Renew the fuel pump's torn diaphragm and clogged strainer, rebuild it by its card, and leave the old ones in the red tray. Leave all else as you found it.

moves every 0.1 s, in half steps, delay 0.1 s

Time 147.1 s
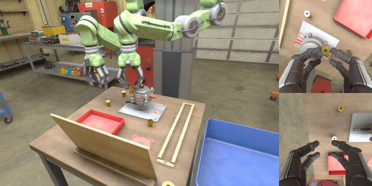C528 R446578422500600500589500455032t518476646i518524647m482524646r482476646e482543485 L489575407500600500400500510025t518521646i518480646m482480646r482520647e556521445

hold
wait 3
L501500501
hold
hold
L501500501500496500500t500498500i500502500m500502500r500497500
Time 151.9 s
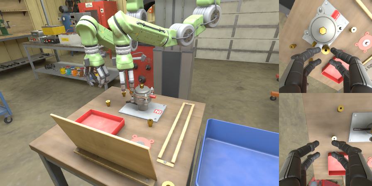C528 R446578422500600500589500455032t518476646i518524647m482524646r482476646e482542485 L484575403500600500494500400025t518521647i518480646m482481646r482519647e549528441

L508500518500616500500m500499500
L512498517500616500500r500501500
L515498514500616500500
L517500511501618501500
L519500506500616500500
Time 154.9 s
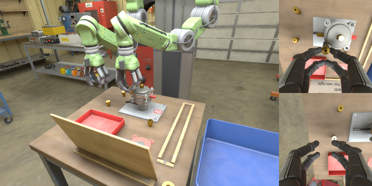C528 R446578422500600500589500455032t518476646i518524647m482524646r482476646e482542485 L488575398500600500598500481016t518516646i518484646m482494642r482505643e549536439

L520498502500384500500
L519498506500386500500
L516498509500394500500t500485494m500510495r500490495
L510498507500434500500i500520491
L504498504500476500500
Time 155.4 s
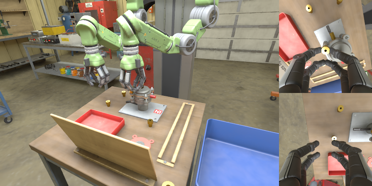C528 R446578422500600500589500455032t518476646i518524647m482524646r482476646e482542485 L491575399500600500575500566016t518516646i518484646m482494643r482505643e551540439

Lr500491495
Lt500486494i500519492m500509496r500491496
L501498501500502500500t500489496i500514494m500507497r500493497
L500498500500504500500t500496499i500505498m500502499r500498499
L500500500500516500500t500501500i500499500m500499500r500501500
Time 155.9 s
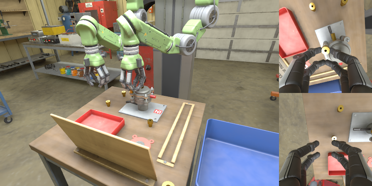C528 R446578422500600500589500455032t518476646i518524647m482524646r482476646e482542485 L492575399500600500573500569016t518516646i518484646m482494643r482506643e552540440

L494500497500556500500t500501500i500499500m500499500r500501500
L488500495500594500500t500502500i500498500m500498500r500502500
L484498496500612500500t500502500i500498500m500498500r500502500
L484498499499616501500t500503500i500497500m500497500r500503500
L485498502499616501500t500502499i500499500m500498500r500502500
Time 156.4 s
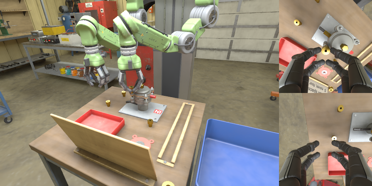C528 R446578422500600500589500455032t518476646i518524647m482524646r482476646e482542485 L488575398500600500600500492024t518520647i518480646m482491643r482509643e549537439

L485498508500618500500t500501499m500495501r500506501
L488498513500616500500m500493502r500508502
L491498516500616500500t500499500m500492502r500508502
L493498516500616500500m500494502r500506502
L498500517499618501500m500496502r500504502
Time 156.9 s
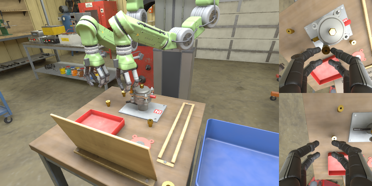C528 R446578422500600500589500455032t518476646i518524647m482524646r482476646e482542485 L484575401500600500538500408025t518520646i518480646m482483645r482518645e548532439

L499498518499618501500
L504498520500616500500m500498501
L508498518500616500500
L512500517500616500500
L515500514500616500500
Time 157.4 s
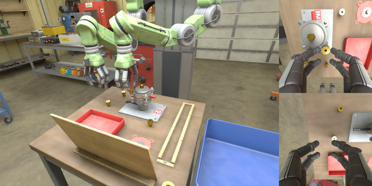C528 R446578422500600500589500455032t518476646i518524647m482524646r482476646e482542485 L485575405500600500443500418024t518520646i518480646m482480647r482520647e550529442

L517498511500616500500
L519498506500618500500
L519500504500610500500
L513500501500568500500
L507498501
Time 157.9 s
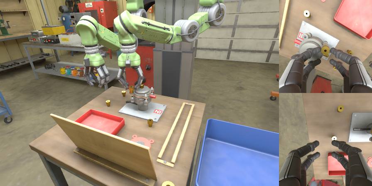C528 R446578422500600500589500455032t518476646i518524647m482524646r482476646e482542485 L489575407500600500400500507024t518520646i518480646m482480647r482520647e555526444

hold
hold
L500500500500496500500t501498500i500502500m500503500r500497500
L499500501500492500500t501496500i500504500m500505500r500495500
L500498503500488500500i500504500m500505500r500495500
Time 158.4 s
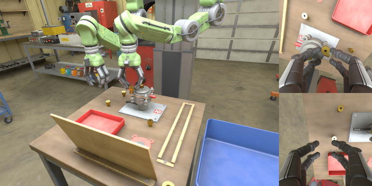C528 R446578422500600500589500455032t518476646i518524647m482524646r482476646e482542485 L489575407500600500400500508021t519518646i518481646m482482647r482518647e555525444

L499498501499480501500t500499500i500502500m500501500r500499500
L493498499499444501500t500495498i500509497m500508497r500491497
L489498498500406500500t500489495i500518492m500517492r500483492
L486498495500388500500t500484493i500524489m500522489r500477489
L486498492500384500500m500516492r500484492
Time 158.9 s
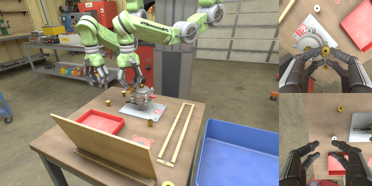C528 R446578422500600500589500455032t518476646i518524647m482524646r482476646e482542485 L486575406500600500415500448017t519516646i518484646m482494642r482505642e552528443

L488498489500384500500t500483494i500524490m500514494r500486494
L492498488500384500500
L497498486499384501500
L499498483499384501500t500484493r500487493
L504498484501386501500t500486494i500521491m500511495r500489495
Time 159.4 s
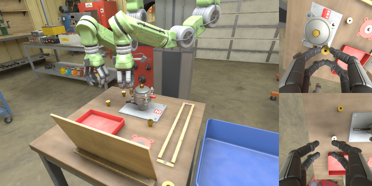C528 R446578422500600500589500455032t518476646i518524647m482524646r482476646e482542485 L484575403500600499496499400016t519516646i518484646m482494643r482505643e549531441

L507500484501386501500t500488495i500519492m500508496r500492496
L509500487500384500500t500489495i500517493m500507497r500493497
L514498488500384500500t500490496i500515494m500506498r500494497
L517500491500386500500m500505498r500495498
L518500495500386500500t500489496i500516494m500507497r500494497
